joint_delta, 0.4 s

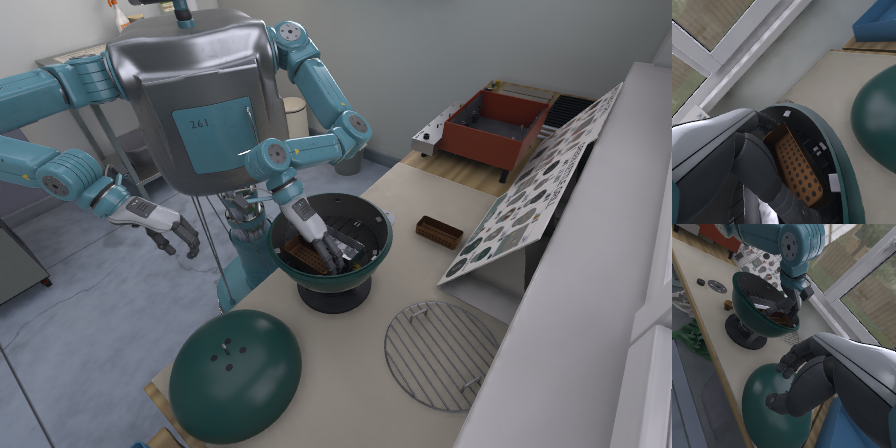R joints 105 54 -108 113 88 -35 3, 479 -139 1003, 6 8 -99, 54 84 10, 33, tips 15 23 124, 23 71 125, 7 71 125. L joints 62 16 -59 93 18 -106 80, 558 109 949, 0 0 -100, -87 -49 0, 96, tips 16 23 117, 22 -113 120, 4 -111 124. Torso joints 325. Base. Camera 1033 8 1492, -69 23 -68, 37 93 -5

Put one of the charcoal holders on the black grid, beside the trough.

R500500500500500500500499t500500500i500500500m500500500 L493503498501496506502500t499499500i500501500m500500501 B500500500
